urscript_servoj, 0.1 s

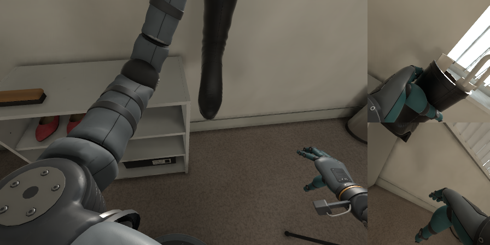R joints 56 48 -82 88 -140 12 -150, 551 -114 506, 33 24 -91, 74 53 41, 96, tips 15 -12 123, 21 106 124, 4 106 125, -12 107 122, -28 104 102. L joints 81 30 -20 80 7 -83 100, 644 336 987, 93 -21 -31, -23 -97 -3, 96, tips 15 14 122, 21 -106 124, 4 -105 126, -13 -103 122, -28 -101 104. Torso joints 395. Camera 116 49 1032, 51 40 -76, 62 -79 0
servoj([0.9804, 0.8452, -1.4336, 1.5368, -2.4392, 0.2066, -2.6158]) # right
rq_move(0) # right
set_thumb([0.015, -0.012, 0.123]) # right
set_index([0.021, 0.106, 0.124]) # right
set_middle([0.004, 0.106, 0.125]) # right
set_ring([-0.012, 0.107, 0.122]) # right
set_little([-0.028, 0.104, 0.102]) # right
servoj([1.4209, 0.5248, -0.3430, 1.3890, 0.1173, -1.4487, 1.7427]) # left
rq_move(0) # left
set_thumb([0.015, 0.014, 0.122]) # left
set_index([0.021, -0.106, 0.124]) # left
set_middle([0.004, -0.105, 0.126]) # left
set_ring([-0.013, -0.103, 0.122]) # left
set_little([-0.028, -0.101, 0.104]) # left
set_torso([0.395])

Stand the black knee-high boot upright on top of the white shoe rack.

servoj([1.5574, 0.5242, -0.3470, 1.2296, 0.0782, -1.4339, 1.7010]) # left
rq_move(17) # left
set_thumb([0.014, -0.017, 0.125]) # left
set_index([0.020, -0.077, 0.129]) # left
set_middle([0.005, -0.089, 0.127]) # left
set_ring([-0.012, -0.092, 0.124]) # left
set_little([-0.028, -0.102, 0.104]) # left
